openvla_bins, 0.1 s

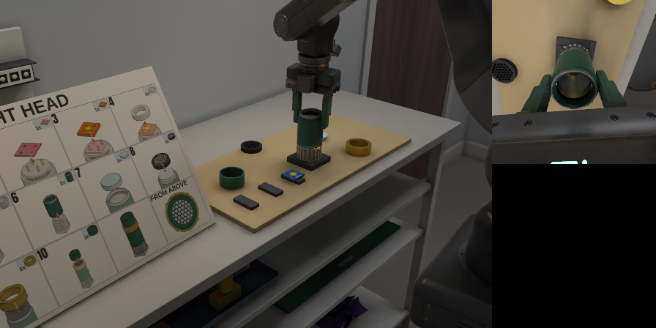R 147 -100 1186, 0 89 45, 84 24 -49, 58. Base. Camera 560, 0 -89 -45

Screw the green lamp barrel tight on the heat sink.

128 128 128 128 168 149 121 128 128 128
